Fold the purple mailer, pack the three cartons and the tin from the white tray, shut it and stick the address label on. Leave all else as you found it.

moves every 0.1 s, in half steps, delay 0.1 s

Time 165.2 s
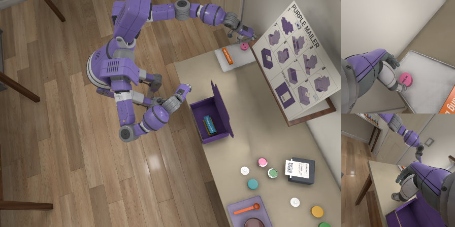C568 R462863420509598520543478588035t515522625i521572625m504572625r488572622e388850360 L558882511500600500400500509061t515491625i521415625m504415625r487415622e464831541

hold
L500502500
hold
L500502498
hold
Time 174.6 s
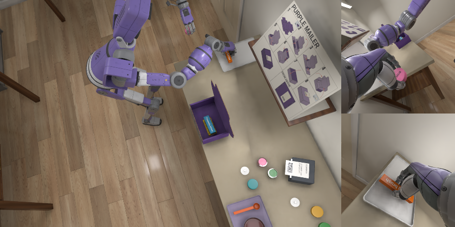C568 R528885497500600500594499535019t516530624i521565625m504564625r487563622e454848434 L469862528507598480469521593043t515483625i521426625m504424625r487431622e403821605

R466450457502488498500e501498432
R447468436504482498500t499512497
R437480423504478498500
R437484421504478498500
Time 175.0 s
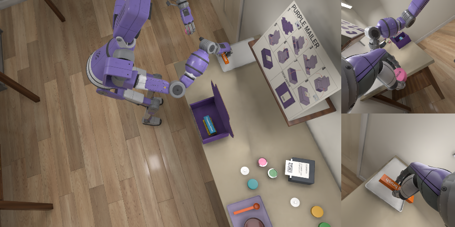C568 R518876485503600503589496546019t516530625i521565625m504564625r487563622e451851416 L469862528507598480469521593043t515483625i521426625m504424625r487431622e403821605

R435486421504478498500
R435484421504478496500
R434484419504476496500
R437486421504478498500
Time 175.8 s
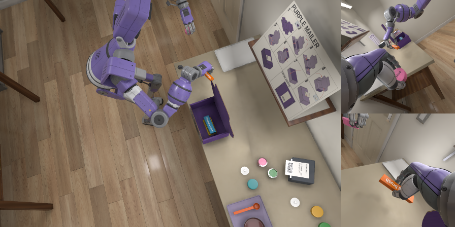C568 R489869451508599510569487571019t516530625i521565625m504564625r487563622e425851375 L469862528507598480469521593043t515483625i521426625m504424625r487431622e403821605

R437486423506476498500
R437484423504478498500t498512497i499493498
R436484419504478498500
R434484419504478496500
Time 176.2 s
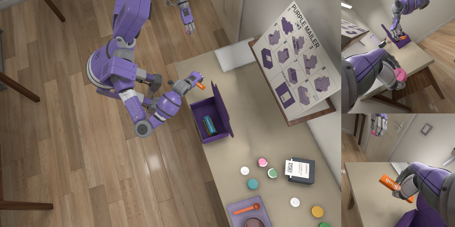C568 R474865435509599515555483582019t515530625i521565625m504564625r487563622e405843361 L469862528507598480469521593043t515483625i521426625m504424625r487431622e403821605

R437484421506478496500
R441486426504480498500
R466490453502488500500
hold
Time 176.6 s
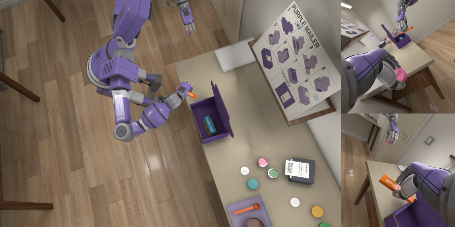C568 R462862421509598518543479588019t515530625i521565625m504564625r487563622e386826354 L469862528507598480469521593043t515483625i521426625m504424625r487431622e403821605

hold
hold
hold
B500498500
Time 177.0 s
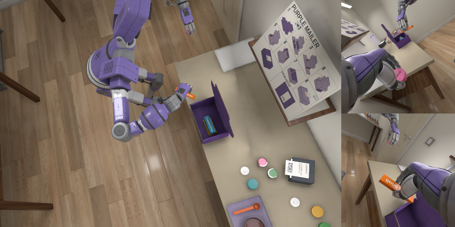C568 R462862421508598519543479588019t515530625i521565625m504564625r487563622e386826354 L469862528507598480469521593043t515483625i521426625m504424625r487431622e403821605

B499496501
R500500498 B499494503
B499491504
B498489504
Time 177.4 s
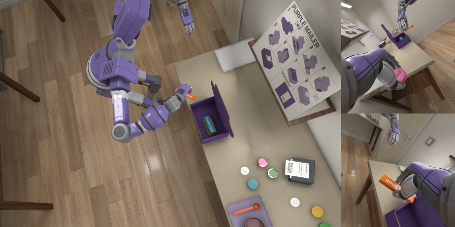C568 R462862419508598519542480588019t515530625i521565625m504564625r487563622e387826352 L468862526507598480468521592043t515483625i521426625m504424625r487431622e401821603

Rr501497499 B497487505
B497484506
B497481507
B497479508
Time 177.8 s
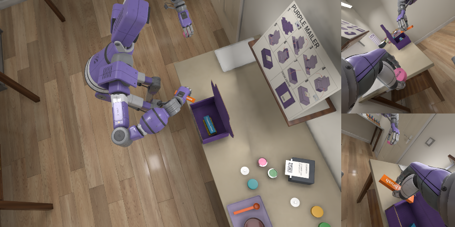C568 R462862414508598519541480589019t515530625i521565625m504564625r488563622e387826346 L466862521507598480467521592043t515483625i521426625m504424625r487431622e397821597

B497477509
B497476509
B496473510
B495471511
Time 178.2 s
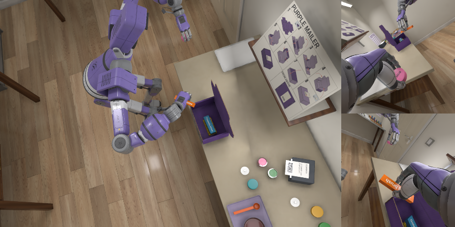C568 R461862406507598519538480590019t515530625i521565625m504564625r488563622e389826336 L463862514508598481464521591043t515483625i521426625m504424625r487431622e392821587

B495470512
B495468513
B495466513
B495465513
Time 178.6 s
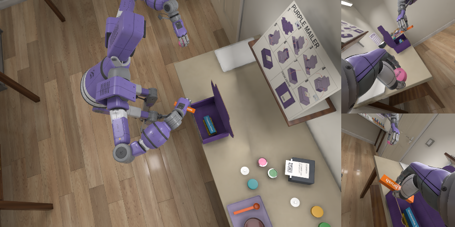C568 R461862396507598519535480592019t515530625i521565625m504564625r488563622e391826323 L458862504509598481460521589043t515483625i521426625m504424625r487431622e385821574

B495464513
B494463515
B494462515
B494461515
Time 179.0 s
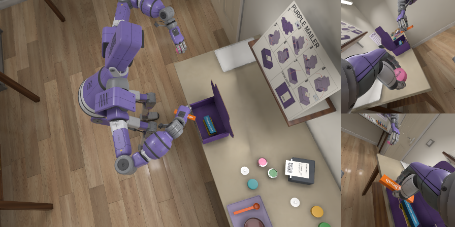C568 R461862384506598520531479593019t515530625i521565625m504564625r488563622e395826308 L454862492510598481457521588043t515483625i521426625m504424625r487431622e377821559

B494460515
B494461515
B494461515
B494460515
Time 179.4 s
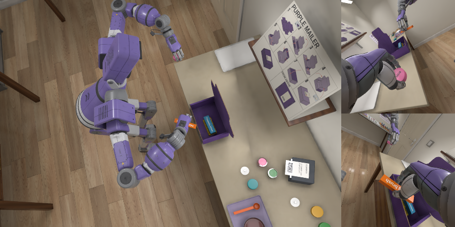C568 R462862372505598520526479594019t515530625i521565625m504564625r488563622e399826293 L450862479510598482453521586043t515483625i521426625m504424625r487431622e370821542

B494460515
B494461515
B495461515
B495462515
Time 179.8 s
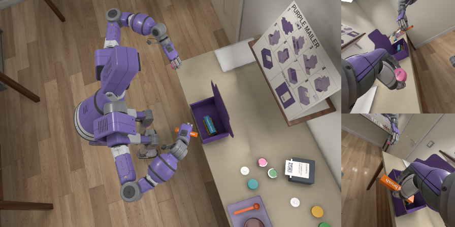C568 R463862359504598520522479595019t515530625i521565625m504564625r488563622e404826277 L446862465511598482449521583043t515483625i521426625m504424625r487431622e364821525

B494463515
B494463514
B495464514
B495465513
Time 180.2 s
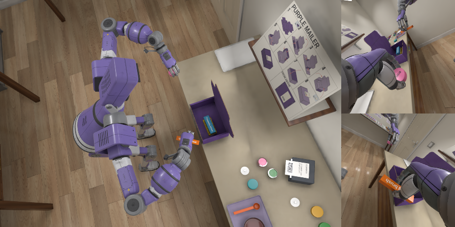C568 R465862348503598520518479596019t515530625i521565625m504564625r488563622e410826263 L443862453512598483445521581043t515483625i521426625m504424625r487431622e358821509

B495466513
B495468512
B495471511
B496473511
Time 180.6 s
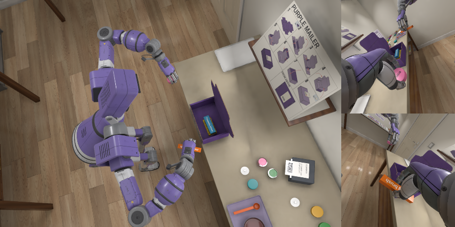C568 R467862337502598520514479597019t515530625i521565625m504564625r488563622e415826251 L441862442513598483442521579043t515483625i521426625m504424625r487431622e354821495

B496474510
B496476509
B496477509
B497479508
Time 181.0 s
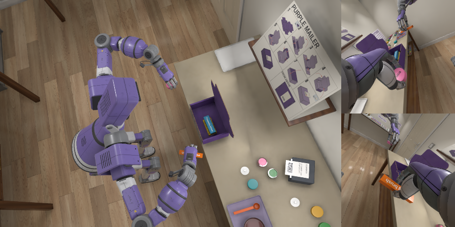C568 R469862330502598521511479597019t515530625i521565625m504564625r488563622e419826242 L440862433513598484440521577043t515483625i521426625m504424625r487431622e351821484

B497482507
B498485506
Ri500494499r500496498 B498487505
B498489504
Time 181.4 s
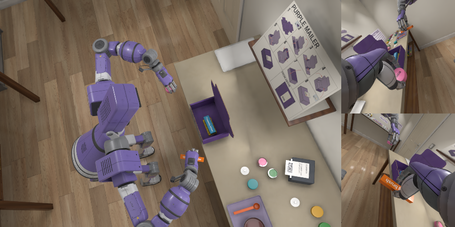C568 R470862325501598521510479597019t515530625i521565625m504564625r488562622e422826236 L439862428513598484438521576043t515483625i521426625m504424625r487431622e350821477

B499492503
Rr500498499 B499494502
hold
hold
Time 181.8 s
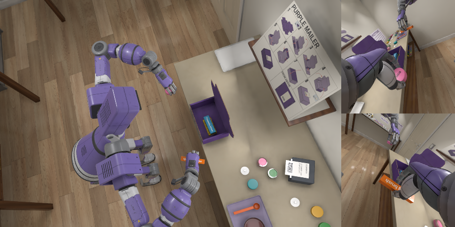C568 R471862323501598521509479597019t515530625i521565626m504564625r487563621e423826234 L439862426513598484438521576043t515483625i521426625m504424625r487431622e349821474

hold
hold
hold
L528504478503476505500
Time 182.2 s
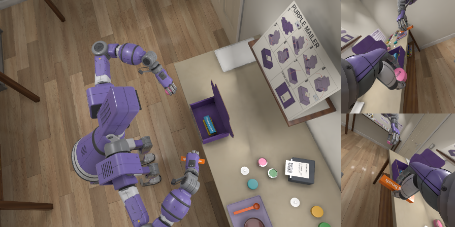C568 R471862323501598521509479597019t515530625i521565626m504564625r487563621e423826234 L439862426513598484438521576043t515483625i521426625m504424625r487431622e349821474

L559508456503452509500
L571506446503444509500
L571506446503442509500
L573506444503440509500
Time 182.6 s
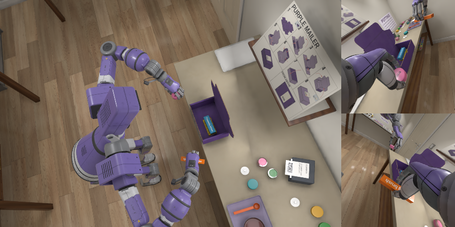C568 R471862323501598520509480597019t515530625i521565626m504564625r487563621e423826234 L452864416510599492413513547043t515483625i521426625m504424625r487431622e366826475

L580508442503436509500
L585506440503432509500e659522458
L588506439503432509500
L587508447504436508500
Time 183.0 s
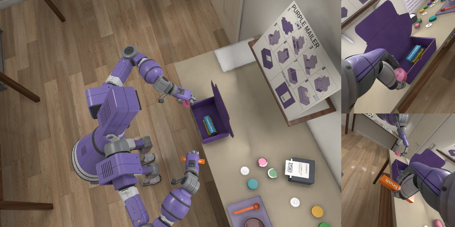C568 R471862323501598520509480597019t515530625i521565626m504564625r487563621e423826234 L470866403504600497400504500043t515483625i521426625m504424625r487431622e399831465

L592514459504444508500
L587526478504460506500
L570546498503480503500
L546562509e512522483
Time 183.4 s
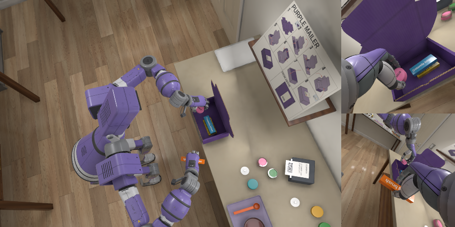C568 R471862323501598520509480597019t515530625i521565626m504564625r487563621e423826234 L487872397499600500404499471043t515483625i521426625m504424625r487431622e418835450

L521570507e497526495
L508574503e490534499
L504576501e489540496
L502566501e491532495
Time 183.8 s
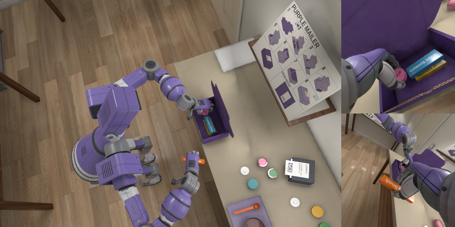C568 R471862323501598521509479597019t515530625i521565626m504564625r487563621e423826234 L490888398499600500404499471043t515483625i521426625m504424625r487431622e417841449

L500544500e494518498
L500524500
L500508500
hold
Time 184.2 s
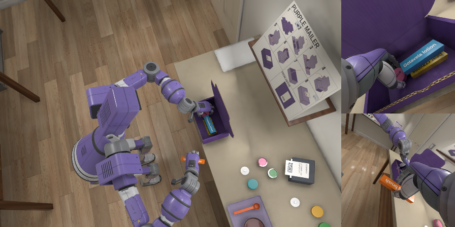C568 R471862323501598521509479597019t515530625i521565626m504564625r487563621e423826234 L491894398500600500404500471043t515484625i521426625m504424625r487431622e417844448

hold
L500504500t501490499i499506499m501503500
Lt500496500i500502500m500501500
Lt500501500i500499500m500499500
Lt500501500i500499500m500499500r500498500
L500502500t500502500i500498500m500498500r500497500
Lt500502500i500498500m500498500r500497500
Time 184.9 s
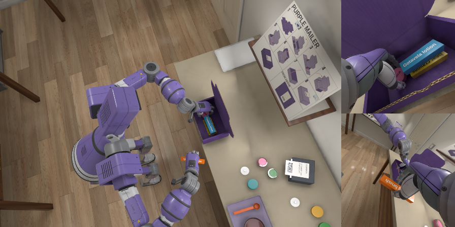C568 R471862323501598521509479597019t515530625i521565626m504564625r487563621e423826234 L491895398500600500404500471047t515486625i521424625m504423625r487430622e417844448

Lt500504500i500494500m500495500r500494500
Lt500506500i500491500m500493500r500488500
Lr500488500
hold
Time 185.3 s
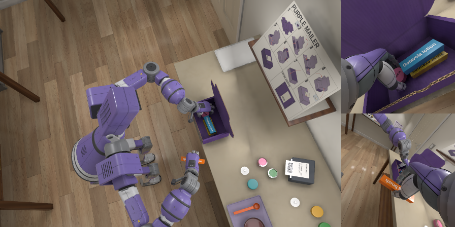C568 R471862323501598521509479597019t515530625i521565626m504564625r487563621e423826234 L491894398500600500404500471059t515490625i521417626m504417625r487420622e417844448

Lt500501500
hold
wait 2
R501500504500502500500 L500498500
R506504538495522503500 L500474500
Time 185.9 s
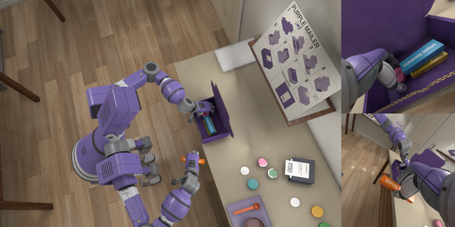C568 R471862323501598520509479597019t515530625i521565626m504564625r487563621e423826234 L491894398500600500404500471062t515492625i521415625m504415625r487415622e417844448

R515508577492546506500 L498444499
R520508599492558506500 L498430499
R522508604492562506500 L497430501
R523506607492564506500 L487430506499508497500e491462520
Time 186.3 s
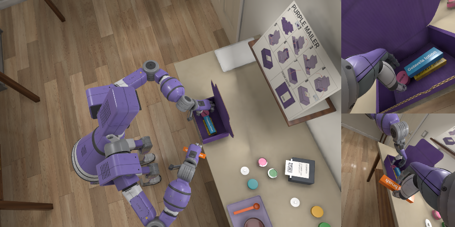C568 R474864340503599514542486590019t515530625i521565626m504564625r487563621e439844248 L490882398500600500404500471062t515492625i521415625m504415625r487415622e418838449

R522506606492564506500 L470436513499520496500
R523506609490564505500 L444452528497536495500
R523508607490564505500 L425474541496548492500
R529510604491560503500 L415484546497554491500
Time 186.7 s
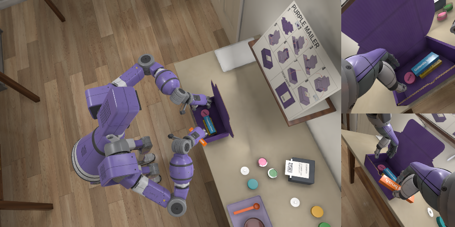C568 R480866362502600506579495561019t515530625i521565626m504564625r487563621e457853281 L482870403504600499401503490062t515492625i521415625m504415625r487415622e405833462

R534512600491556503500 L411486546497558491500
R547524575493538502500 L411486544496558492500
R560542547497520501500 L411484544496560492500
R550558521 L414484543497558491500
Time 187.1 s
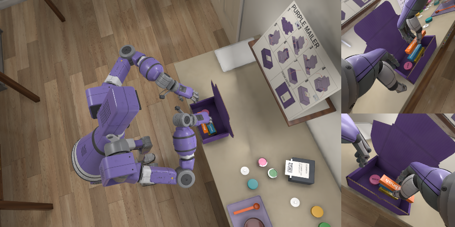C568 R490870381500600500595500531019t515530625i521565626m504564625r487563621e462853304 L463867413509599494406511532062t515492625i521415625m504415625r487415622e376829474

R527568507e491520495 L411484546495558490500
R508556501 L413486547495556490500
R503538499 L417486548495556490500
R500520500 L445488532496538494500
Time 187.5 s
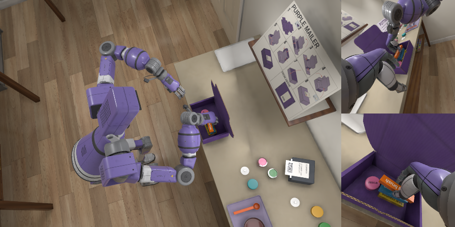C568 R495882382500600500596500529019t515530625i521565626m504564625r487563621e460857303 L444863423513598487429519568062t515492625i521415625m504415625r487415622e352822475

L479494514499516497500
hold
hold
Ri500493498m501498499r501499499 L500502500499500502500
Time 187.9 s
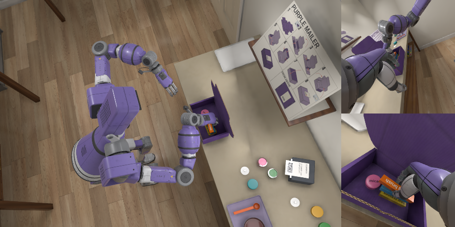C568 R495884382500600501596500529019t515530625i521565626m504564625r487563621e459857303 L440862426514598484439521576062t515492625i521415625m504415625r487415622e350821474

hold
Rt499507498i500496499m500499500r500499500
Rt500501500i500499500m499499500
Rt500499500i500501500m499500500r499500500
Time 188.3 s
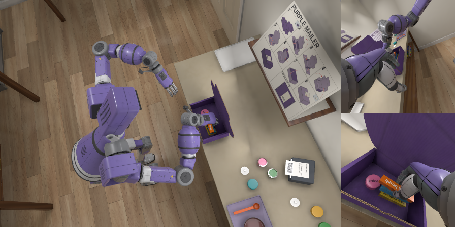C568 R495884382500600501596500529020t515530625i521565626m504565626r488564621e459857303 L439862426513598484439521576062t515492625i521415625m504415625r487415622e350821474

Rt500499500i500502500m500501500r500501500
Rt500499500i500503500m500502500r500502500
Rt500498500i500503500m500503500r500503500
Rt500493500i500506500m500507500r500507500
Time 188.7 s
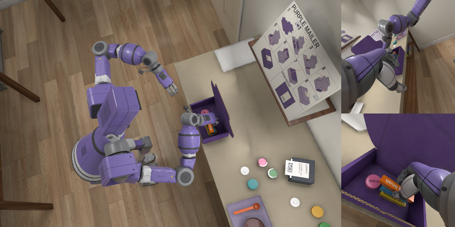C568 R495884382500600501596500529025t515527625i521568626m504567626r487566621e459857303 L439862426513598484439521576062t515492625i521415625m504415625r487415622e350821474

Rr500507500
hold
Rt500499499
hold
hold
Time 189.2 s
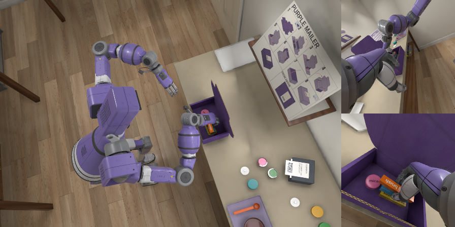C568 R495884382500600501596500529036t515521624i521573626m504573626r487573621e459857303 L439862426513598484439521576062t515492625i521415625m504415625r487415622e350821474

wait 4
R501488498
R499458497
R492438485501492498500
R482444458503476497500
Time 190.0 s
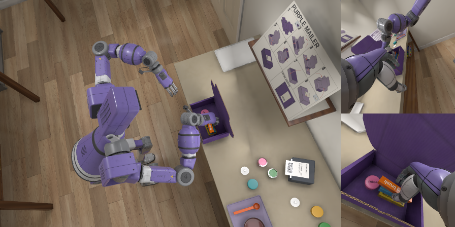C568 R495878382500600501595500530036t515521624i521573626m504573626r487573621e461854302 L439862426513598484439521576062t515492625i521415625m504415625r487415622e350821474

R473460430506462496500
R466474411506452496500
R466482405506446496500e467484358
R464486404508444496500
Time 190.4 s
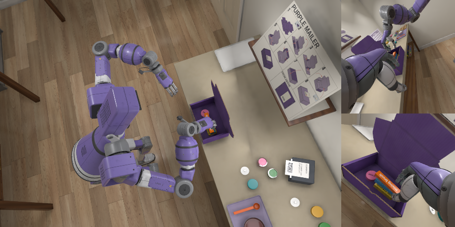C568 R488870366503600505582494557036t515521624i521573626m504573626r487573621e456852277 L439862426513598484439521576062t515492625i521415625m504415625r487415622e350821474

R464486404508446496500
R465486404508446494500
R465486404508446494500
R463484401508446496500
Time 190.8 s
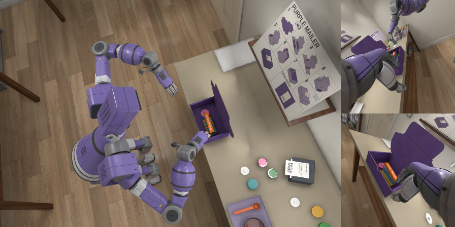C568 R480866346505599512552487584036t515521624i521573626m504573626r487573621e441843249 L439862426513598484439521576062t515492625i521415625m504415625r487415622e350821474

R465484402508446496500
R467486403509446497500
R474486420508454496500
R489490456505476497500
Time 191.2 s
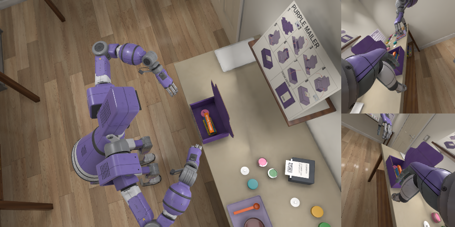C568 R472863326503598519515481597036t515521624i521573626m504573626r487573621e424825234 L439862426513598484439521576062t515492625i521415625m504415625r487415622e350821474

hold
L502500501
hold
R503502499504506512500t500496500i500504499m500504499r500504500 L510500489503502499500t500505500i500495500m500494500r500494500
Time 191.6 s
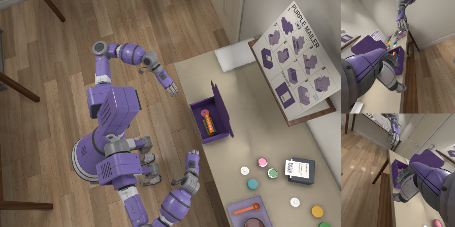C568 R471862323502598521509479597036t515521624i521573626m504573626r487573621e423824233 L440862426513598484439521576062t515492625i521415625m504415625r487415622e350821474

R513506500516522539500t500490500i500509499m500509499r500510500 L537502459508506494500t500508500i500491500m500491500r500491500
R521508501528538562500t500485500i500514500m500514500r500514500 L560506434513512492500e588524508
R525508500532542570500t500483500i500516500m500516500r500516500 L570506424516512491500
R522506503531542571500t500487500i500512500m500513500r500513500 L567506425516512489500
